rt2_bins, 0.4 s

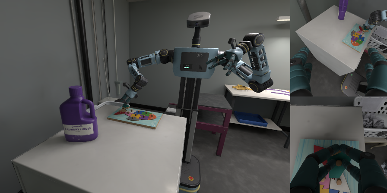R 397 -462 89, 1 -61 -79, -100 -2 0, 0, tips 19 -5 131, 19 9 131, -19 13 131, -19 -13 131. L 443 114 382, 34 -69 -64, -85 -52 10, 112, tips 19 66 131, 19 -66 131, -19 -66 131, -19 66 131. Base. Camera 1255 -29 464, -90 -28 -33, -31 95 2

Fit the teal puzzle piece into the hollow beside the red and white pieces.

0 124 117 113 129 128 105 255 128 128 128 128 128 128 128 128 128 128 128 128 128 128 128 128 128 128 0 128 128 128 128 128 128 128 128 128 128 128 128 128 128 128
